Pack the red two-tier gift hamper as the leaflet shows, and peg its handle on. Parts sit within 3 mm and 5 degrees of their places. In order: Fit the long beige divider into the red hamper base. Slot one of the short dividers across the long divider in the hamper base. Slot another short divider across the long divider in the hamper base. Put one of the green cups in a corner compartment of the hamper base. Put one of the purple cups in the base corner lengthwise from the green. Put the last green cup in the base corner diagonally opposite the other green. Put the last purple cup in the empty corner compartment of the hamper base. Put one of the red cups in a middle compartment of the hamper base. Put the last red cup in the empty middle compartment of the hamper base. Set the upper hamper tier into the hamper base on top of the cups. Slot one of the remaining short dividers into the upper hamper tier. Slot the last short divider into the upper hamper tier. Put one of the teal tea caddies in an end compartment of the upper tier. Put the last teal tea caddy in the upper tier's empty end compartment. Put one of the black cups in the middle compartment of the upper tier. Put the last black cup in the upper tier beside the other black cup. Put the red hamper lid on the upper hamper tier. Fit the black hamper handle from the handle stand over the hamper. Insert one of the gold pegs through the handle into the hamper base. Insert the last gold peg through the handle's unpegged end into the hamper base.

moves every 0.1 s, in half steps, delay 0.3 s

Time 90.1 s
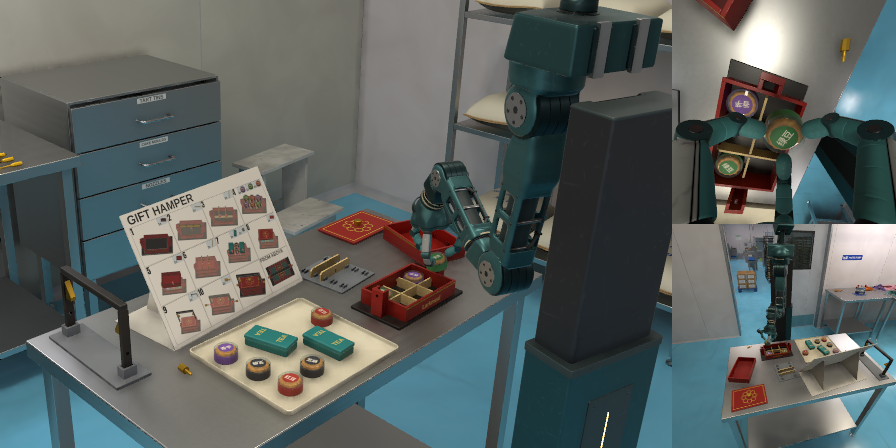C524 R568714683518598506559494419043t500470636i526515636m475514636e591685610

R501548498i497495498m503497498
R501556498i497495498m502497498
R500548500i497495498m502497498
R500536500i497495498m502497498
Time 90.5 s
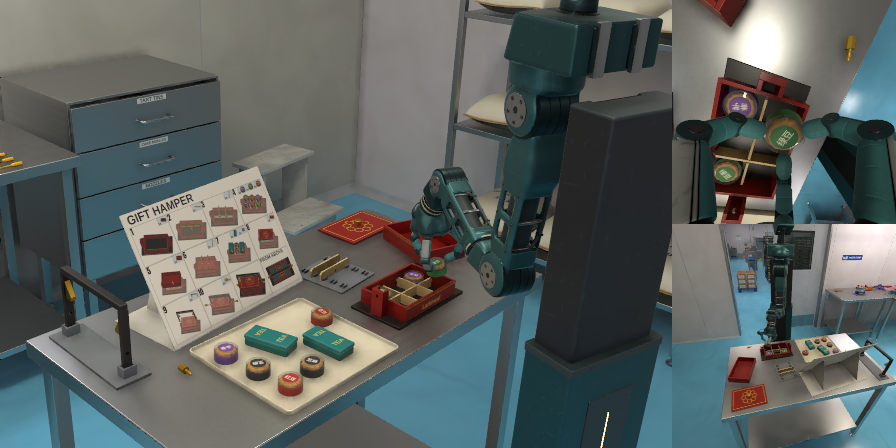C524 R568719683518598506559494419043t500470636i526515636m475514636e592685609

R500526500i497495498m502497498
R500516500i497495498m502497498
R500508500i497495498m502497498
Rt500503499i498496499m502498499
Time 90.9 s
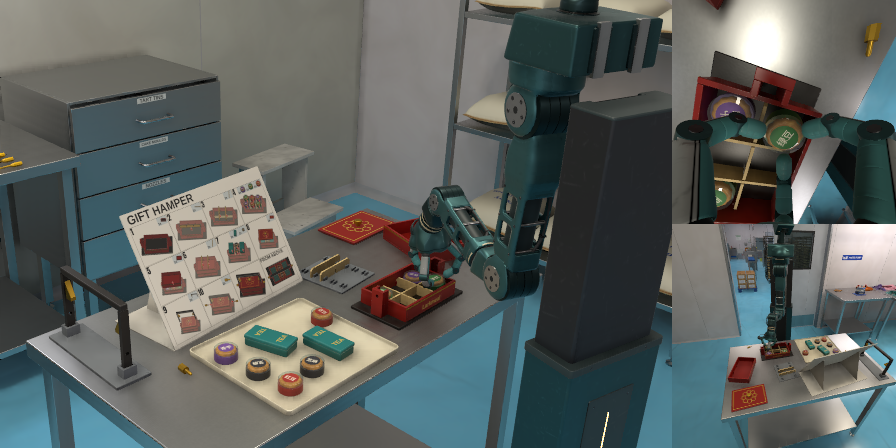C524 R568729683518598506559494419043t500470636i526515636m475514636e593685606

Rt500501500i499499500m501499500
Rt500499500i501500500m499500500
Rt500498500i501501500m499501500
Rt500497500i502501502m498501500
Rt500498501i501501501m497502501
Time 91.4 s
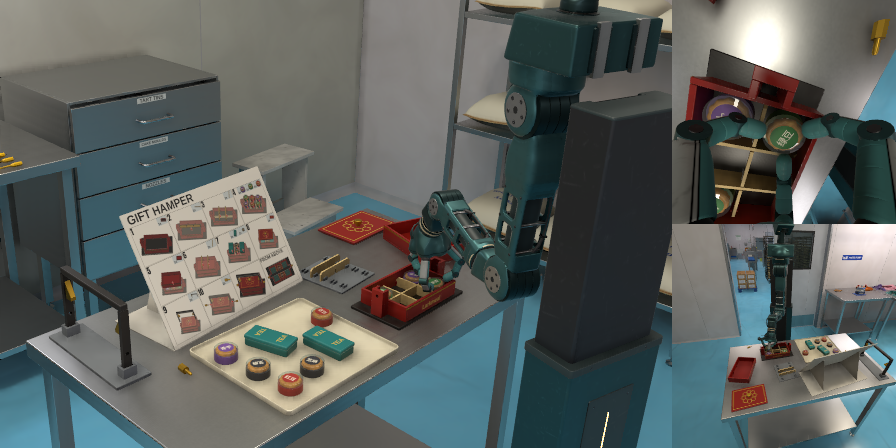C524 R568731683518598506559494419043t500470636i526515636m475514636e593685605

hold
Rt500500501
hold
hold
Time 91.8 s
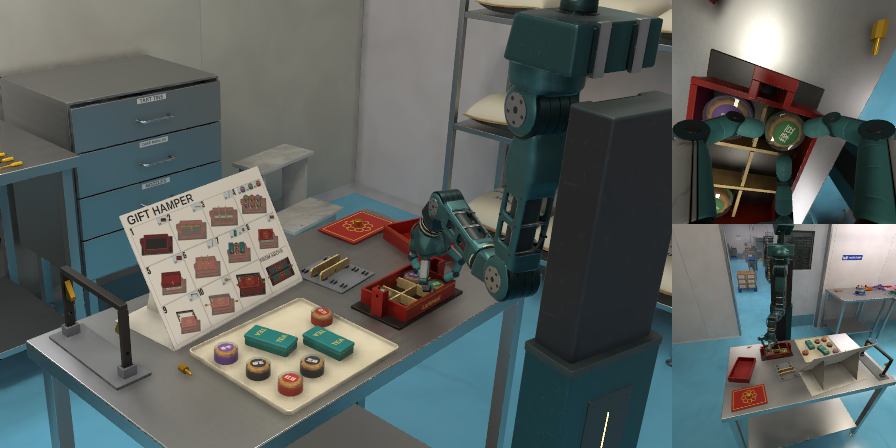C524 R568731683518598506559494419047t500467636i528516638m473515636e593685605

R500478500
R495458495i501501500m499500501
R465454476499492502500
R430458455497482505500
R409462440498474507500
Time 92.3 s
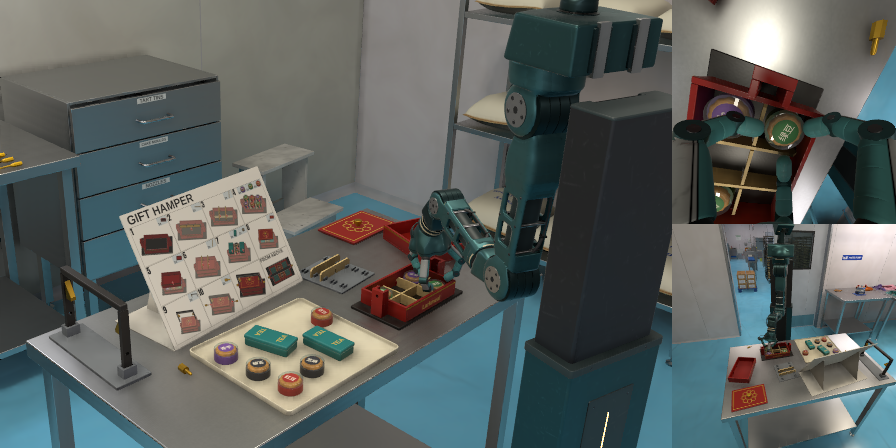C524 R568729683518598506559494420049t500467637i528516637m472516637e593685606

R399468434496472507500
R397474433493470506500
R397480433493466506500
R395490433493462506500
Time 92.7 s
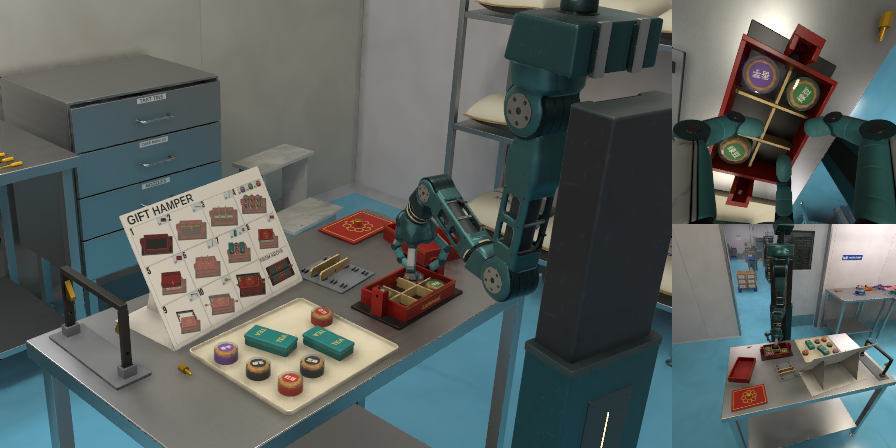C524 R555719675514599507568496427050t500467637i529517637m471517638e592685606

R393498434492460502500
R391506434491456498500
R390510437493454496500
R387510441494454491500
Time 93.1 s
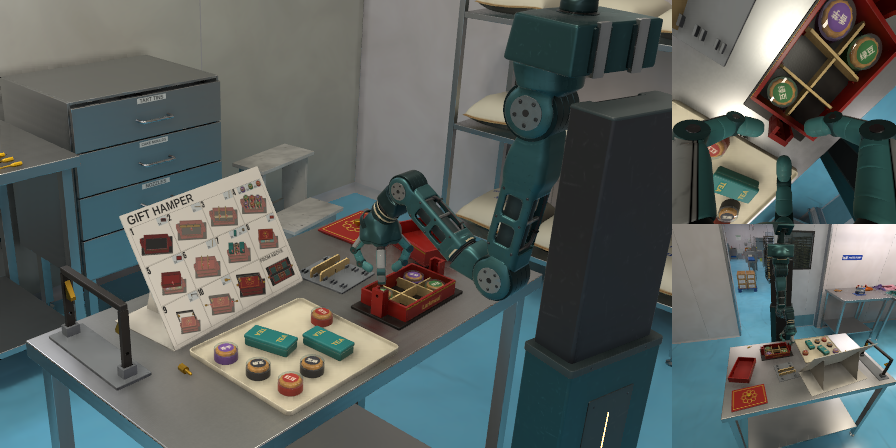C524 R532715660509599506585496447050t500467637i529517637m471517638e587685608

R385508442494456491500
R387508441494462493500
R390510438495466497500
R393512434497472503500
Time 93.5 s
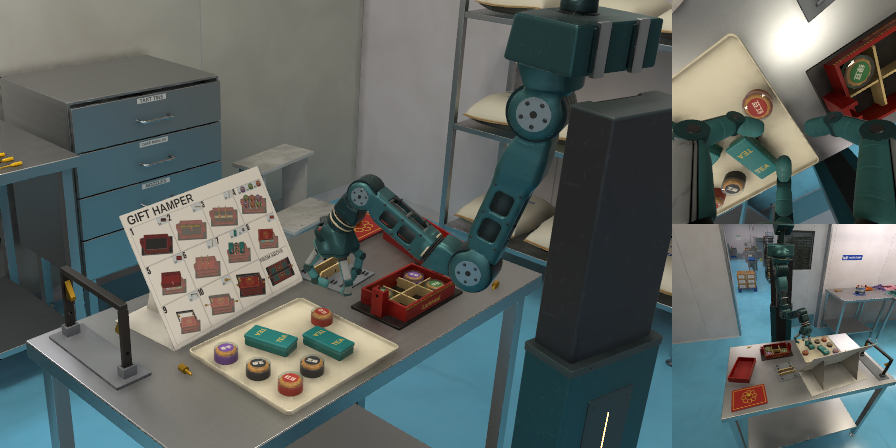C524 R511716647511599505596491475050t500467637i529517637m471517638e573682612

R396516431496476507500
R400518428492478510500
R404520429493482512500
R414520434493486514500
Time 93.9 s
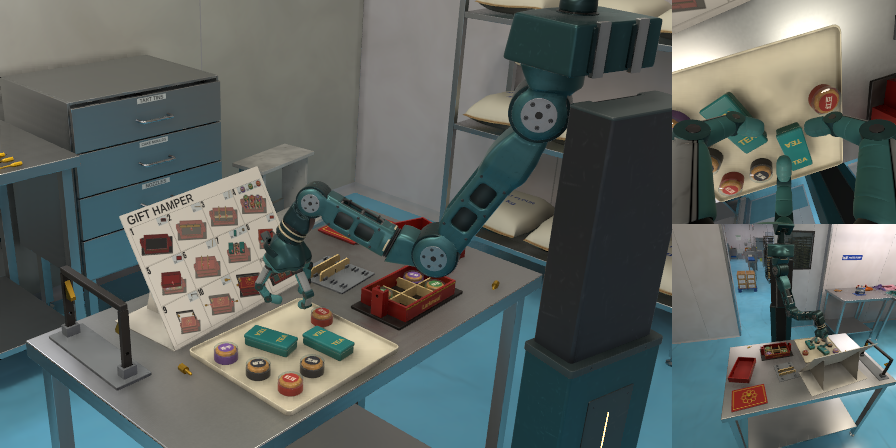C524 R484719632514599505599486505050t500467637i529517637m471517638e555675612

R424520442493488514500
R442522454497492511500
R458522468498494509500
R479524483498496507500
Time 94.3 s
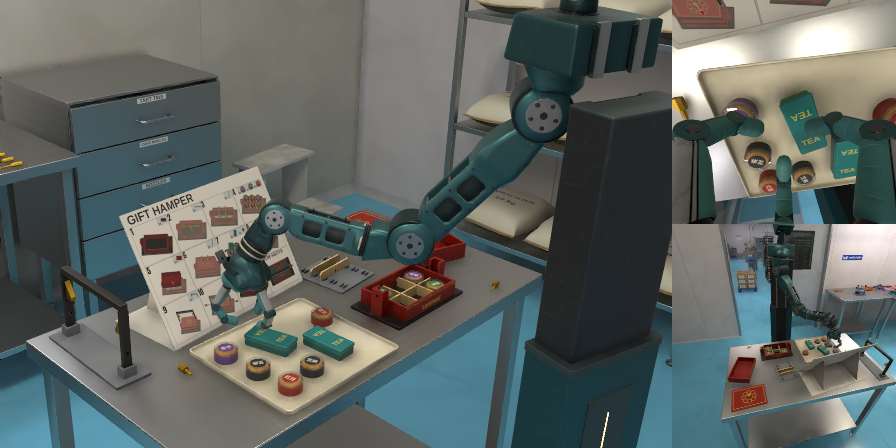C524 R465722618508600503598492519050t500467637i529517637m471517638e542666609

R493520496
R501512502
hold
hold
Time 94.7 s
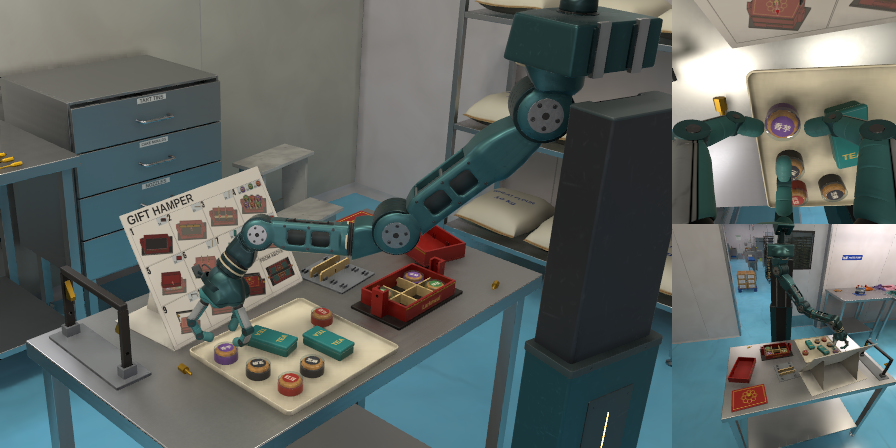C524 R453728608501600500597499525050t500467637i529517637m471517638e535661607

hold
hold
hold
hold
R500510500
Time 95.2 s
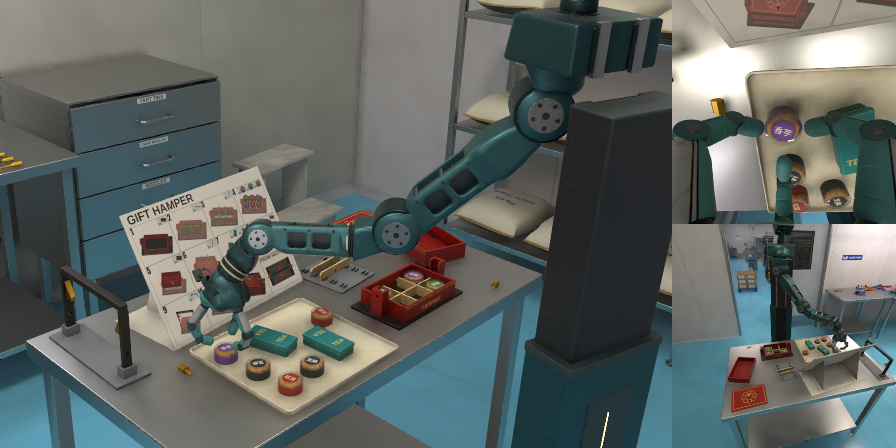C524 R453729608500600500597500525050t500467637i529517637m471517638e535661607

R500520500
R499520498
R498514499
R500506500
hold
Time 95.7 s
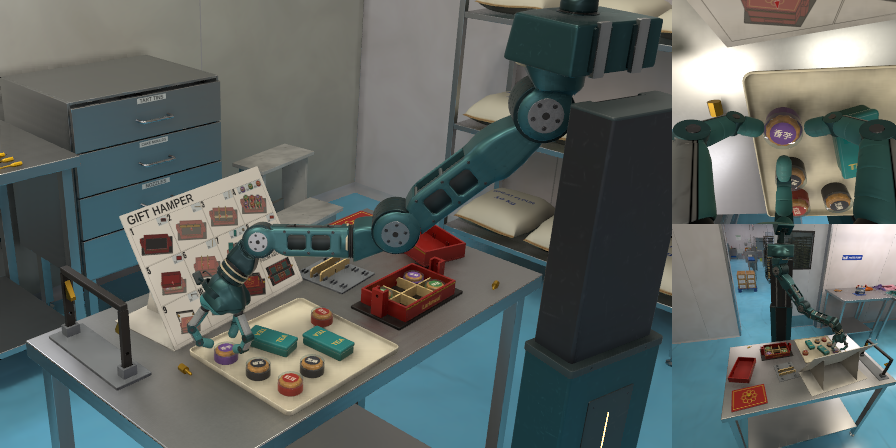C524 R453731608500600500597500525050t500467637i529517637m471517638e535660607

hold
Rt500503499i497498499m502499499
Rt500508499i492496499m507496499
Rt500511499i489494499m510494499
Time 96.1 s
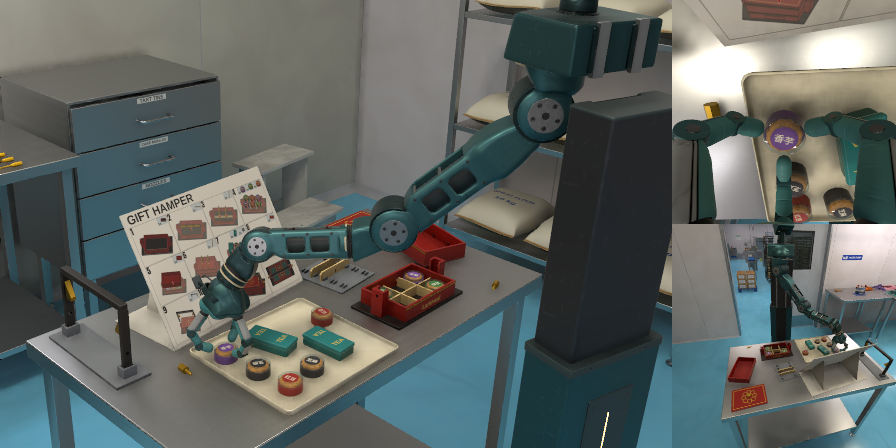C524 R453733608500600500597500525050t500467637i529517637m471517638e534660607

Rt500506500i493496500m507496500
Rt500498499i497498497m503498497
Rt500500497i494497495m506497495
hold
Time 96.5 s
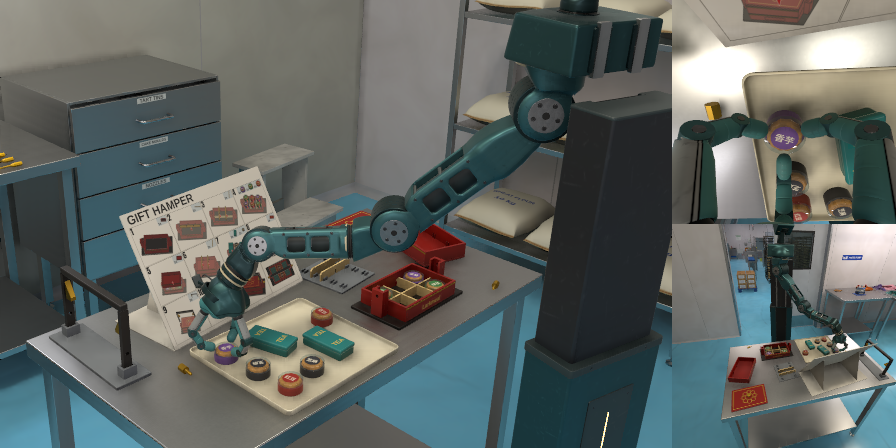C524 R453732608500600500597500525042t500472638i526515638m474515638e534660607

hold
R500502500
hold
hold
